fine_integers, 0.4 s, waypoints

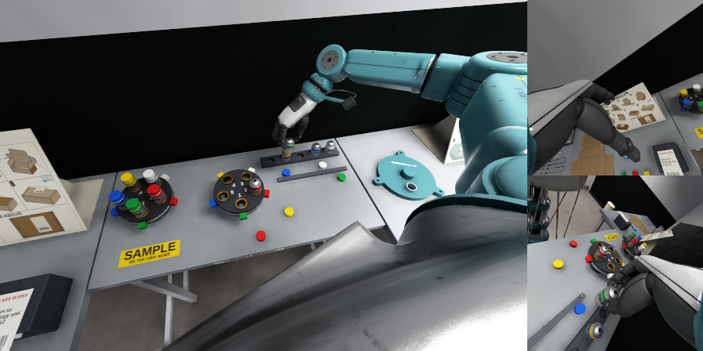R 441 -331 159, 0 0 -100, 12 99 0, 24, tips 14 27 124, 24 65 126, 6 66 125. L 446 351 529, 0 0 -100, -100 0 0, 96, tips 15 12 123, 21 -106 124, 4 -106 125. Base. Head -31 54. Camera 105 -38 589, 51 -31 -81, -52 -85 0
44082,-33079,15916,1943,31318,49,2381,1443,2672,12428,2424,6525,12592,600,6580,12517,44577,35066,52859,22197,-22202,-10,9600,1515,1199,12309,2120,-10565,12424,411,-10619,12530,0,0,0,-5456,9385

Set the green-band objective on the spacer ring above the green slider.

42180,-27226,18501,-8714,30197,52,885,1742,4851,11744,2262,5239,12186,577,5687,12201,44576,35092,52853,22192,-22200,-3,9600,1515,1199,12309,2120,-10565,12424,411,-10618,12530,-17,-11,-4,-5428,9384
